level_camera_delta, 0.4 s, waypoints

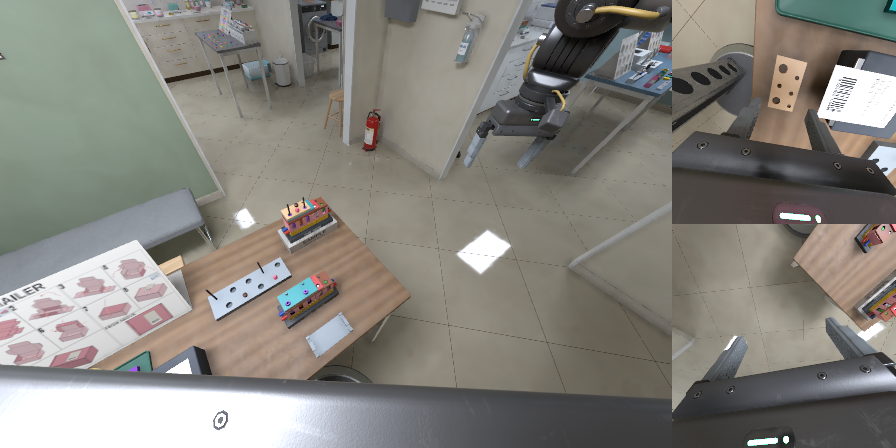R 358 304 420, 0 100 0, -100 0 4, 110. L -338 721 -43, -1 100 -2, -53 1 85, 62. Base. Camera 1620, 0 78 62, 100 0 0

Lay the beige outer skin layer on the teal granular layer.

R500501501 L494543495502500499500 B500500500
